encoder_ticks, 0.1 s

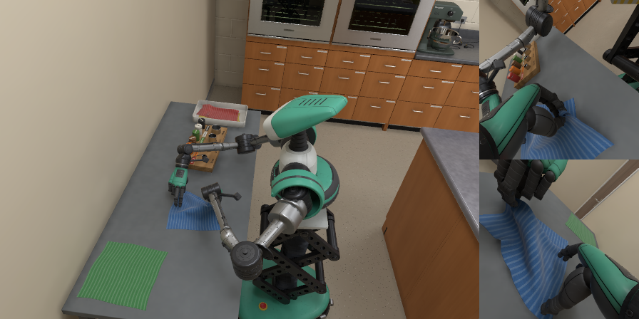R joints 56 22 -45 83 81 -74 -53, 529 5 24, 5 17 -98, 0 99 17, 94, tips 16 -10 123, 24 100 125, 6 99 125, -10 40 66, -21 39 60. L joints 76 62 -77 129 93 -57 -29, 359 74 58, 4 0 -100, -1 100 0, 0, tips 14 -42 122, 24 -55 125, 6 -55 124, -10 -43 56, -22 -42 51. Torso joints 229. Base. Camera 223 1144 1190, 4 -78 -62, -99 -10 7
2680,2303,1540,2991,2975,1210,1443,94,16,-10,123,24,100,125,6,99,125,-10,40,66,-21,39,60,2916,2752,1174,3518,3101,1397,1722,0,14,-42,122,24,-55,125,6,-55,124,-10,-43,56,-22,-42,51,229,0,0,2048

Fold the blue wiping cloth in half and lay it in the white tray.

2696,2296,1536,2991,2970,1198,1462,96,16,-10,123,24,99,125,6,99,125,-10,40,66,-21,39,60,2915,2753,1174,3518,3102,1397,1721,0,17,-54,118,23,-48,123,6,-49,121,-10,-42,56,-21,-42,52,229,0,0,2048
